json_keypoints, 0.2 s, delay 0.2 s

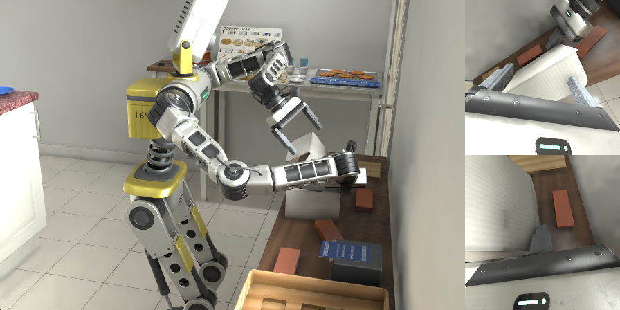R 562 -166 95, 6 79 -61, 100 -1 9, 0. L 441 -117 222, 67 -8 -74, -57 -69 -45, 110. Base. Camera 448 -1672 732, -14 93 -35, 99 15 2
{"right": {"points": [554.5, -261.0, 168.9, 551.8, -166.3, 94.6, 571.7, -166.4, 96.4]}, "left": {"points": [360.5, -107.5, 310.7, 403.3, -161.1, 192.8, 477.9, -71.9, 250.9]}, "base": [0.0, 0.0, 0.000]}

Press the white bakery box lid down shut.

{"right": {"points": [554.5, -260.9, 167.8, 551.7, -166.3, 93.4, 571.7, -166.4, 95.2]}, "left": {"points": [357.6, -107.4, 253.8, 408.5, -150.7, 141.9, 466.9, -81.2, 187.8]}, "base": [0.1, -0.1, 0.000]}
